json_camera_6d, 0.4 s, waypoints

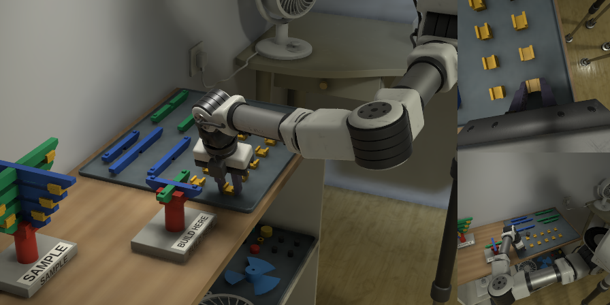R 3 70 1591, 14 67 73, 92 19 -34, 25. Base. Camera 814, 1 -89 -46
{"arm": {"position": [0.003, 0.070, 1.591], "rotation": [0.367, -0.721, 0.588, 0.920, 0.189, -0.343], "gripper": 0.025}, "base": [0.000, 0.000, 0.000]}

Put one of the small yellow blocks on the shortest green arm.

{"arm": {"position": [-0.010, 0.025, 1.547], "rotation": [0.367, -0.720, 0.588, 0.920, 0.189, -0.343], "gripper": 0.000}, "base": [0.000, 0.000, 0.000]}
